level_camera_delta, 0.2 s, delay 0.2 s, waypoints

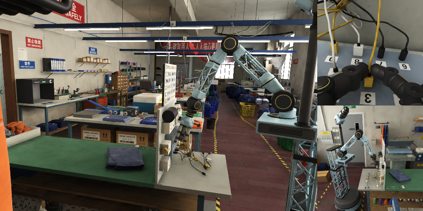R 177 490 1612, -30 95 4, -15 0 -99, 0, tips 0 -13 175, 30 98 175, 0 9 177, -30 100 173. Base. Camera 702, 0 15 99, 100 -3 0

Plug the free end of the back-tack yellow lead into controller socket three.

R492499500500499501500t500520490i500497501m500468482r500496502 B500500500
